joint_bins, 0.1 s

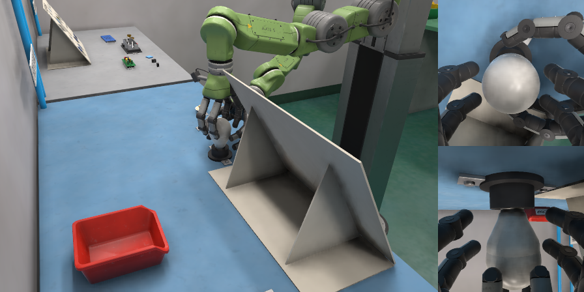R joints -47 19 7 63 147 30 110, 591 276 55, 75 52 -41, -57 82 0, 71, tips 18 -45 146, 18 42 147, -18 42 147, -18 -42 147. L joints 9 16 53 34 47 -131 73, 597 285 89, 0 0 -100, -82 -58 0, 63, tips 18 40 147, 18 -39 146, -18 -40 146, -18 39 146. Torso joints 727. Base. Camera 842 1087 515, -25 -83 -50, -96 29 0

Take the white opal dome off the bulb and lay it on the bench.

128 128 128 128 128 128 128 147 128 128 128 128 128 128 128 128 128 128 128 128 128 128 128 128 128 128 128 130 128 128 128 128 128 128 128 128 128 128 128 128 128 128 128 128
